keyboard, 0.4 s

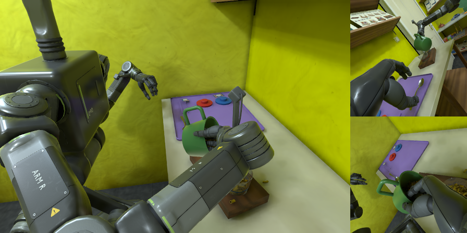R 48 335 469, -73 36 58, 68 41 60, 0, tips 16 38 124, 21 52 126, 5 49 124, -12 49 121, -28 59 109. L -152 388 908, 39 82 -42, -56 57 60, 52, tips 15 -13 125, 24 -80 125, 6 -80 125, -10 -40 66, -21 -39 60. Base. Camera 541, -4 50 87, 100 8 0

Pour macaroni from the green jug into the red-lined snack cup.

R> a15 r2 w59 i4 j5 L> w1
